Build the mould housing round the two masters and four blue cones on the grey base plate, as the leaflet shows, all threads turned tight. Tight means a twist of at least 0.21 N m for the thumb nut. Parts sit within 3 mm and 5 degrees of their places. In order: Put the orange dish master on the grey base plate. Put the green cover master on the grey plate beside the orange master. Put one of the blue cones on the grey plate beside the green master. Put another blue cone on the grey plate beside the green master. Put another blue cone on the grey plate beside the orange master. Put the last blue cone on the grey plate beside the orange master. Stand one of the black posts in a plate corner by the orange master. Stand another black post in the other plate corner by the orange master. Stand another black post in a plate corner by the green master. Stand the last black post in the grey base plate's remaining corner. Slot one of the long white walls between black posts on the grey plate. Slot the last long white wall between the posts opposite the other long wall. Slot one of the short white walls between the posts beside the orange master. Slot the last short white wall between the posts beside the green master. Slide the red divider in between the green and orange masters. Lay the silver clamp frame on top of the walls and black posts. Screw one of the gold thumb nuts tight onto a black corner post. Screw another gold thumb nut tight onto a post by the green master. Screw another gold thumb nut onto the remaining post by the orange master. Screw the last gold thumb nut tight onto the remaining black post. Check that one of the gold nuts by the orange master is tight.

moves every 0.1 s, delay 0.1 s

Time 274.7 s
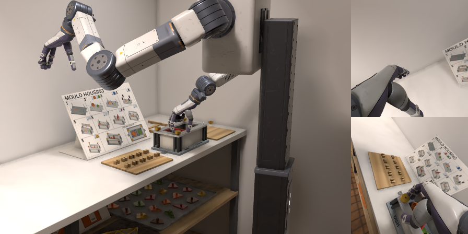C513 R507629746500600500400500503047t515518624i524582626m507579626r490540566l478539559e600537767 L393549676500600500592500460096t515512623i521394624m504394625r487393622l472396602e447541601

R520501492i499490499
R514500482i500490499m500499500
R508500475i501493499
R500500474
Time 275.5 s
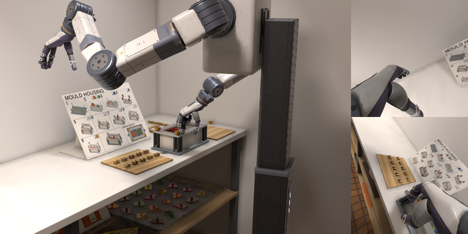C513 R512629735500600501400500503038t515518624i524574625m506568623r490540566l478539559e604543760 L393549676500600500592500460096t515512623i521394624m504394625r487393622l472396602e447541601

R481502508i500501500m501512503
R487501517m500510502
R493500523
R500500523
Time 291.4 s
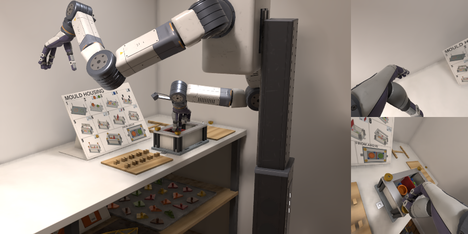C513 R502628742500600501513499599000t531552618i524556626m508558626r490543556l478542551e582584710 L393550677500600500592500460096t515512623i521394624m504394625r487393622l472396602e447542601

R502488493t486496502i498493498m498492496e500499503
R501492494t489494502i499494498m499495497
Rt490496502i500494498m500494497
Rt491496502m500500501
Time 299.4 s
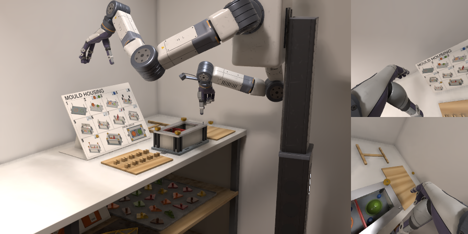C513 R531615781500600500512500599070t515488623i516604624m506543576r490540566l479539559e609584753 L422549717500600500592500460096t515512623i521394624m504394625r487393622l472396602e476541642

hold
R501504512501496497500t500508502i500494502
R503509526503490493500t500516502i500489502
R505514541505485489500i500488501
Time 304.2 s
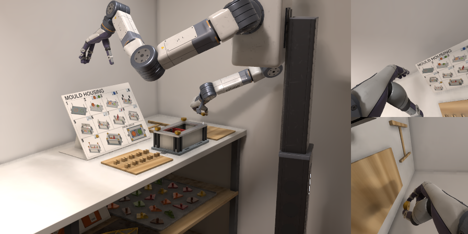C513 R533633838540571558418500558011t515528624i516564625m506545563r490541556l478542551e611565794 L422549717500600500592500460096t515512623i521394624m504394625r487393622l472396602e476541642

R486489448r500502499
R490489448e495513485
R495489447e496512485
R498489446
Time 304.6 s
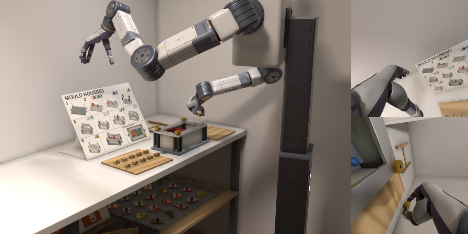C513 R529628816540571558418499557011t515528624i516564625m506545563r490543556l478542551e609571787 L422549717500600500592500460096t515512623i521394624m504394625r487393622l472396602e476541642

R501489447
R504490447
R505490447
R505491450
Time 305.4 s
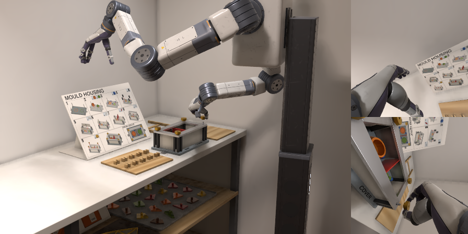C513 R531624782540571558418500558011t515528624i516564625m506545563r490543556l478542551e608579773 L422549717500600500592500460096t515512623i521394624m504394625r487393622l472396602e476541642

hold
hold
hold
R500500500500500499500
R501502499499500499500
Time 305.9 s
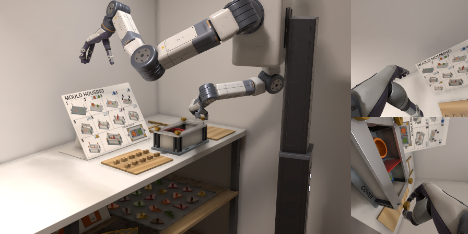C513 R531624783541571558418500558011t515528624i516564625m506545563r490543556l478542551e608579772 L422549717500600500592500460096t515512623i521394624m504394625r487393622l472396602e476541642

R500503499499500499500
R500505500
R500505500
R500505500
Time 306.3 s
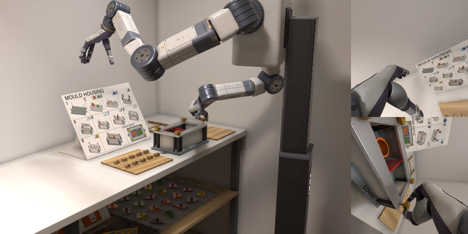C513 R532626782542571557418501558011t515528624i516564625m506545563r490543556l478542551e608579772 L422549717500600500592500460096t515512623i521394624m504394625r487393622l472396602e476541642

R500505500
R500505500
R500506499
R500505499
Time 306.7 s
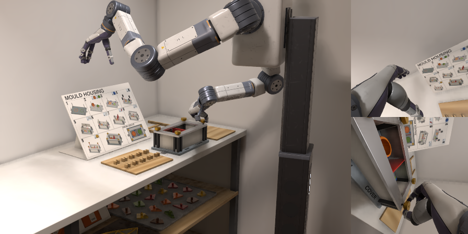C513 R531628782542571557418501558011t515528624i516564625m506545563r490543556l478542551e608579772 L422549717500600500592500460096t515512623i521394624m504394625r487393622l472396602e476541642

R500503500
hold
Rt503513497
R500500500
hold
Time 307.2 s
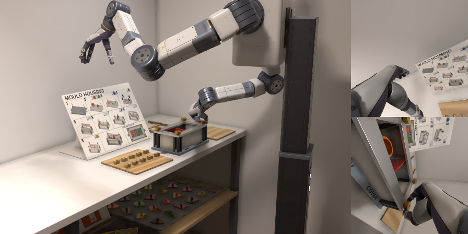C513 R531629783542571557418501558011t515528624i515564625m506545563r490543556l478542551e608579771 L422549717500600500592500460096t515512623i521394624m504394625r487393622l472396602e476541642

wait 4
R500500499t501507499i501493499
R500499499t500501500i500500501
Rt500498500i500502500
Rt500496500i500504500
Rt500490500i500509499m500500502r500499502l500499501
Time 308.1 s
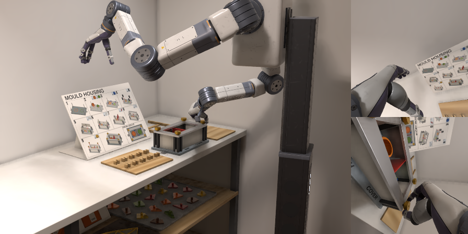C513 R531629782542571557418501558014t515527624i515567626m506545563r490543556l478542551e608580771 L422549717500600500592500460096t515512623i521394624m504394625r487393622l472396602e476541642

R500499500i500510499m500500506r500497503l500499503
R500492500t500494500i500506500r500498506
R500486500m500500506r500499504l501498506
R500483501m500499505r500500503l500499503
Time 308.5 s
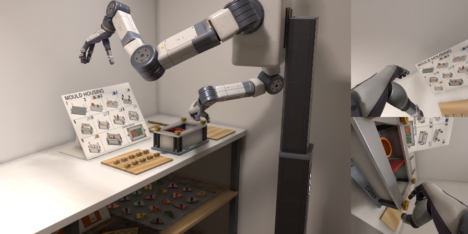C513 R531626782541571557418501558027t515518624i515576625m506545569r490540561l478540555e608579772 L422549717500600500592500460096t515512623i521394624m504394625r487393622l472396602e476541642

R500485500m500499505r500501504l500500503
R500490500l500500502
Rr500500502l501499503
Rr500500502l501499502
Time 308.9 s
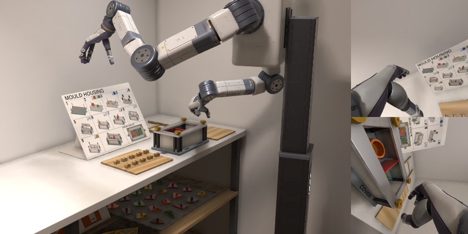C513 R531621782541571557418501558026t515518624i515576626m506544574r490541565l479539559e608579772 L422549717500600500592500460096t515512623i521394624m504394625r487393622l472396602e476541642

Rr500499501
hold
Rt500497501i500504501m500500505
Rt500488501i502514501m499505522
Rt500477500i505522500m498527543
Rt500474498i506521499m499552545
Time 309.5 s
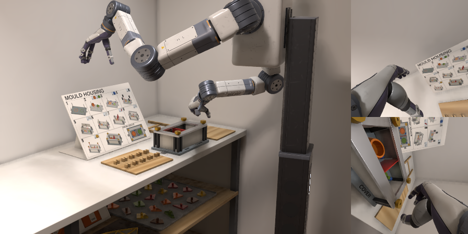C513 R531621782542571557418501558038t515512626i516584627m506544588r490540566l479539559e608579772 L422549717500600500592500460096t515512623i521394624m504394625r487393622l472396602e476541642

Rt500480498i506517498m499556529r500500501
Ri504509498m502538509
Rm502518500
hold
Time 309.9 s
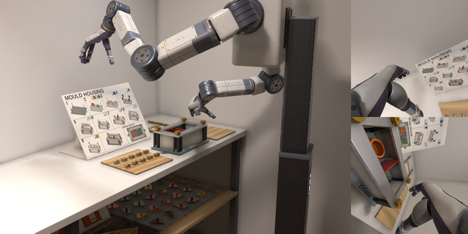C513 R531622782542571557418501558096t515488623i523604625m505602626r490540566l479539559e608579772 L422549717500600500592500460096t515512623i521394624m504394625r487393622l472396602e476541642

hold
R500500501499503503500t500509502i500495501m500494500
R500499501497506505500t500516502i500489501m500488500
R501499501495509509500t500516501i501490500m500488500
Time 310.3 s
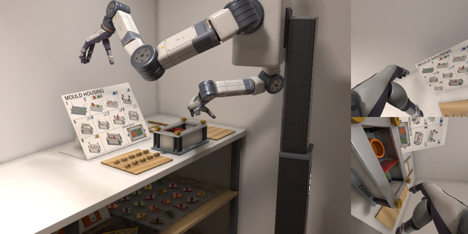C513 R531622783541572555420500560094t515492624i523600626m506603625r490540566l479539559e608579772 L422549717500600500592500460096t515512623i521394624m504394625r487393622l472396602e476541642

R501499502493512511500t500511500m500488500
R501500502492515513500t500510500i500494499m500488500
R501499502491516515500t500513500i500490500m500488500
R501499503491517516500i500489500m500488500
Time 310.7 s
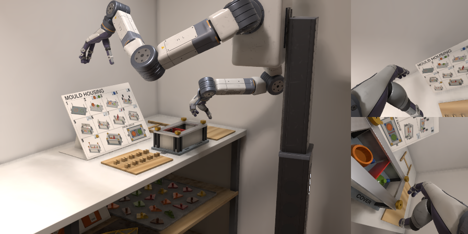C513 R532622783537584540433495574064t515509625i524589626m506587625r490540566l479539559e611580768 L422549717500600500592500460096t515512623i521394624m504394625r487393622l472396602e476541642

R502500503491517515500t500503500i500490500m500495500
R502500503491517515500t500502500i500496500m500495500e509501490
R502500502491517515500t500502500i500495500m500496500
R502500502491517516500i500499499m500497499r500500499
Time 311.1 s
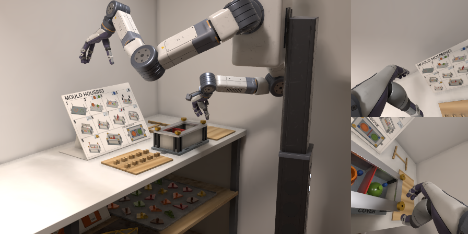C513 R532622783524595520454493589047t515516625i524579626m506578626r490540566l479539559e615581763 L422549717500600500592500460096t515512623i521394624m504394625r487393622l472396602e476541642

R503500502492516515500i500497500m500498500r500500499
R503500502493514513500t500504499i500497499m500497499
R502500502493512511500t500500499i500499500m500500501r500500501
R501502501495509508500t500499500
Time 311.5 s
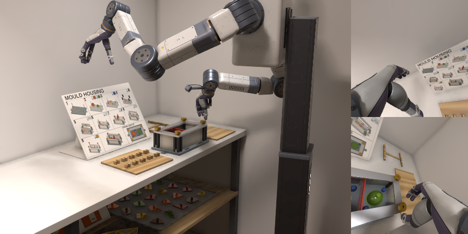C513 R532622783507600505476497597040t515520624i524575625m506574625r490540566l479539559e619581757 L422549717500600500592500460096t515512623i521394624m504394625r487393622l472396602e476541642

R501503501497507506500m500501500
R501505500498504503500
R500508500
R500509500
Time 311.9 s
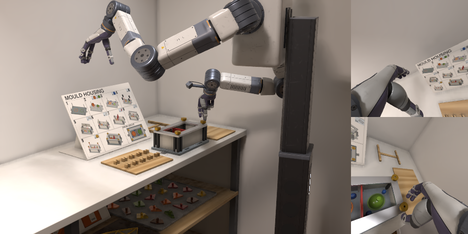C513 R532624783500600500485500599042t515518624i524576625m506575625r490540567l479539559e620581754 L422549717500600500592500460096t515512623i521394624m504394625r487393622l472396602e476541642

R500510500
R500509500
R500508500
R500505500
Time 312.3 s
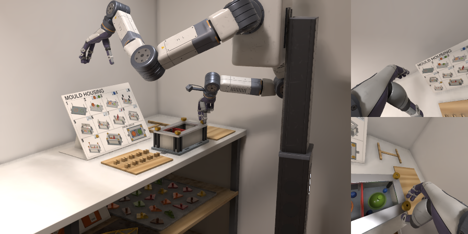C513 R532628783500600500485500599042t515518624i524576625m506575625r490540567l479539559e620581754 L422549717500600500592500460096t515512623i521394624m504394625r487393622l472396602e476541642

hold
hold
hold
R501499494e502499501
R503499488
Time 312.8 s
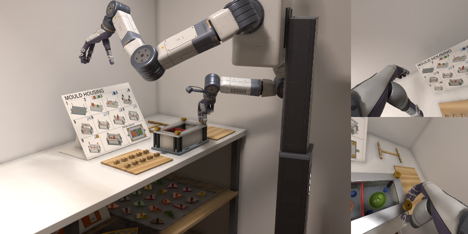C513 R532629782500600500485500599042t515518624i524576625m506575625r490540567l479539559e620581754 L422549717500600500592500460096t515512623i521394624m504394625r487393622l472396602e476541642

R510500490
R517500495
R519501493i499496500m500499500
R516501487i499493500
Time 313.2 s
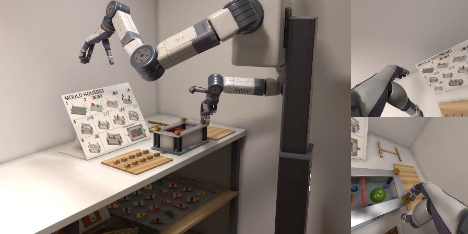C513 R537628780500600500485500599046t515518624i525581626m506575625r490540567l479539559e625579752 L422549717500600500592500460096t515512623i521394624m504394625r487393622l472396602e476541642

R507500481i499491499
R496500479i499490499
R485500483i500491499
R479500490i501495500
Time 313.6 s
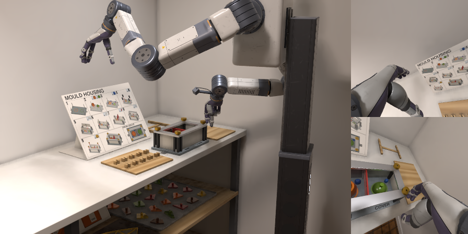C513 R538628773500600500485500599041t515518624i522571625m506575625r490540567l479539559e625580748 L423549717500600500592500460096t515512623i521394624m504394625r487393622l472396602e476541642

R476501496e479509501
R478501500i501503500
R480501508i500504501
R484502515i500504500m502507502
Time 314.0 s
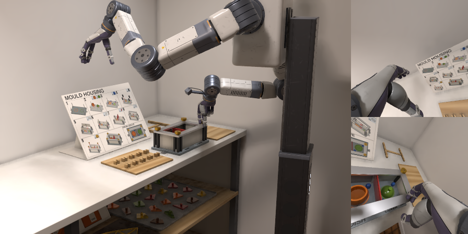C513 R529628772500600500485500599038t515518625i524573625m506569623r490540567l479539559e617583748 L422549716500600500592500460096t515512623i521394624m504394625r487393622l472396602e476541642

R493503520m502509503
R504503521m501511503
R515502517m500510502
R522500511
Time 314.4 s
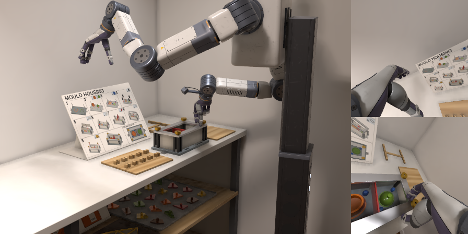C513 R529629779500600500484500599044t515518625i523575625m508580626r490540567l479539559e617583751 L422549717500600500592500460096t515512623i521394624m504394625r487393622l472396602e476541642

R524500504
R522500500m499497499e522491503
R520501494i499497500m499495499
R515501486i499494500
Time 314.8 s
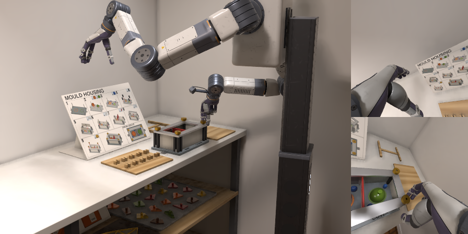C513 R538629780500600500485500599047t515518624i524580626m506578626r490540567l479539559e626579752 L422549717500600500592500460096t515512623i521394624m504394625r487393622l472396602e476541642

R506500481i499493500
R496500480i500491500
R486500483i500491499m500499500
R478500489
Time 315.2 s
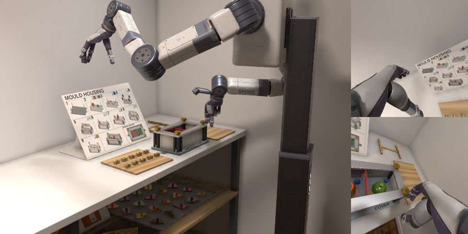C513 R538629773500600500485500599041t515518624i522572625m506576625r490540567l479539559e625580748 L423549717500600500592500460096t515512623i521394624m504394625r487393622l472396602e476541642

R475501496i501499500
R477501500i501503500
R480502507i501504501m501505502
R485502515m502508502e487503511
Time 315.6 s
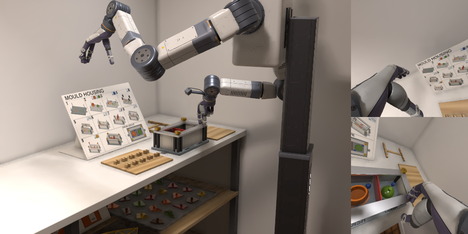C513 R529628772500600500485500599038t515518625i524573625m505569624r490540567l479539559e617583746 L422549716500600500592500460096t515512623i521394624m504394625r487393622l472396602e476541642

R494502520i500502500m502510502
R504502521m502511503
R515502517m501511503
R522501511m500507501
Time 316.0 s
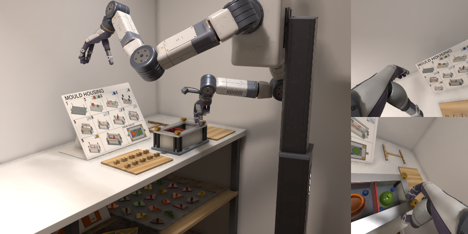C513 R529629779500600500484500599044t515518625i524575625m509580626r490540567l479539559e617583751 L421550717500600500592500460096t515512623i521394624m504394625r487393622l472396602e476541642

R524500505m499501500
R522500500m498496499
R519501493m498495499
R515501486i499495500m499495499e515494495
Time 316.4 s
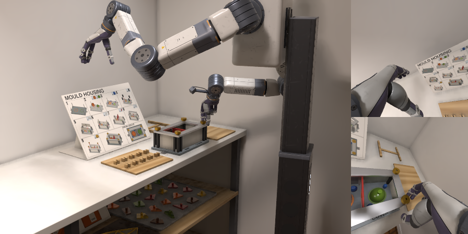C513 R538629780500600500485500599047t515518624i524580626m506578626r490540567l479539559e626579751 L422549717500600500592500460096t515512623i521394624m504394625r487393622l472396602e476541642

R506500481i499493500
R496500480i499491500
R486500483i500491499
R478500489i501493499
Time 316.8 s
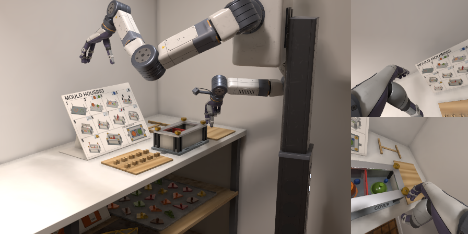C513 R538629773500600500485500599041t515518625i522572625m506576625r490540567l479539559e625580747 L423549717500600500592500460096t515512623i521394624m504394625r487393622l472396602e476541642

R475501495
R477501500i501503500
R479502507i501504501
R485502515m502507502
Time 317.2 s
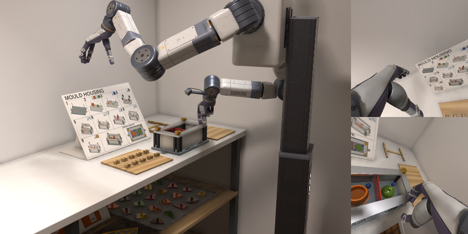C513 R529628772500600501485500599038t515518625i524573625m506569623r490540567l479539559e617583746 L422549716500600500592500460096t515512623i521394624m504394625r487393622l472396602e476541642

R494502520m501509503e495500514
R504502521i500501500m501511503
R514502517m500510502
R522501511m499507501
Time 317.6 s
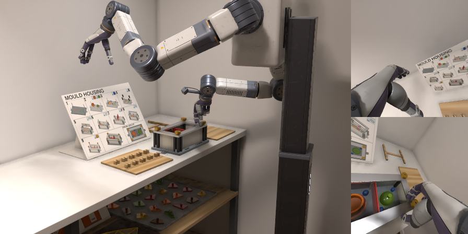C513 R529629779500600500484500599044t515518625i524575626m508580626r490540567l479539559e617583751 L421549717500600500592500460096t515512623i521394624m504394625r487393622l472396602e476541642

R524500505
R522500500m499497500
R519500493m499495499
R515501486i498495499
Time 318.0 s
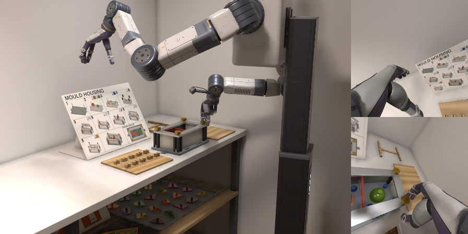C513 R538629780500600500485500599047t515518624i525581626m506578626r490540567l479539559e625579751 L422549717500600500592500460096t515512623i521394624m504394625r487393622l472396602e476541642

R506501481i498493499m500497499
R496500479i499491499
R486499483i500491499e488506495
R478500489
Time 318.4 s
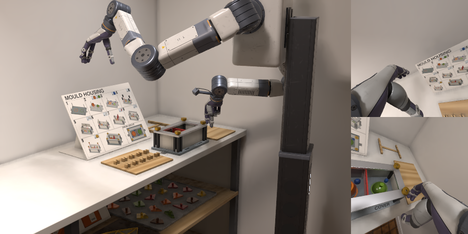C513 R538629773500600500485500599041t515518624i522572625m506576625r490540567l479539559e625580747 L423549717500600500592500460096t515512623i521394624m504394625r487393622l472396602e476541642

R476501497i501499500
R478501500i501503501
R479501507i501504501
R484502514m502508502
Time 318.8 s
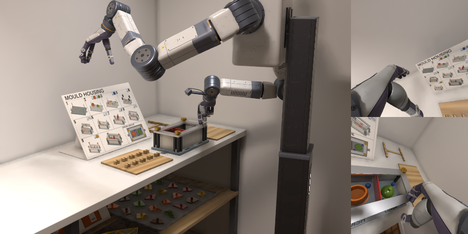C513 R529629772500600500485500599038t515518625i523574625m506569623r490540567l479539559e617583746 L422549716500600500592500460096t515512623i521394624m504394625r487393622l472396602e476541642

R493502520m501509503
R504502521m501511503
R514502517m500510503
R522501511m499507501
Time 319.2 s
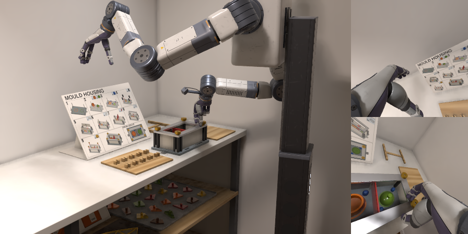C513 R529629779500600500484500599044t515518625i524575626m508580627r490540567l479539559e617583750 L421550717500600500592500460096t515512623i521394624m504394625r487393622l472396602e476541642

R524500504e523492505
R522500500m499499499
R518500493m499495499
R514501487i499495499m500495499
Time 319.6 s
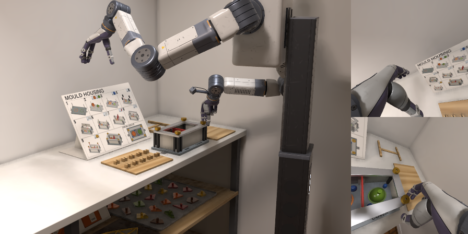C513 R538629780500600500485500599047t515518625i524580626m506580626r490540567l479539559e626579751 L422549717500600500592500460096t515512623i521394624m504394625r487393622l472396602e476541642

R508500488i499493499
Ri500493499
Ri500493499m500499500
hold
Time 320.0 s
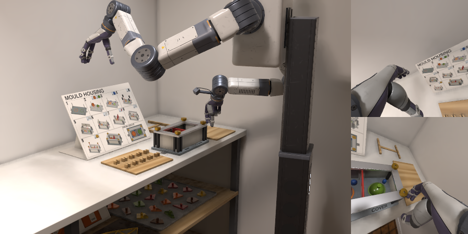C513 R540629777500600500485500599042t515518625i523573625m507576625r490540567l479539559e628579749 L422549717500600500592500460096t515512623i521394624m504394625r487393622l472396602e476541642

hold
Ri501500500
Ri501501501
Ri501502501
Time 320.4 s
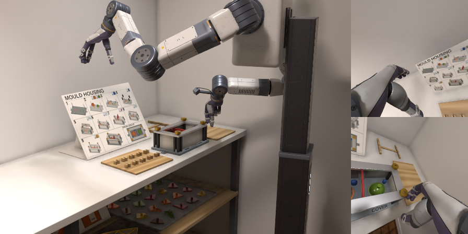C513 R540629777500600500485500599041t515518625i523572625m506575625r490540567l479539559e628579749 L422549717500600500592500460096t515512623i521394624m504394625r487393622l472396602e476541642

Ri501502501
Ri501502501
Ri501503500
hold
Ri502504500
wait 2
Ri502504501
hold
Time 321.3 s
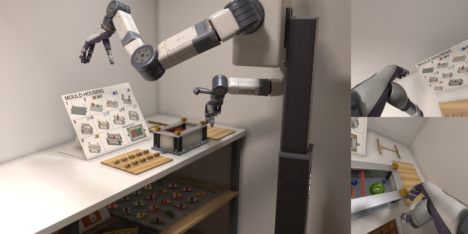C513 R540629777500600500485500599042t515518625i524574626m506575625r490540567l479539559e628579749 L422549717500600500592500460096t515512623i521394624m504394625r487393622l472396602e476541642

Ri502505500
R498501501
hold
Ri501505500
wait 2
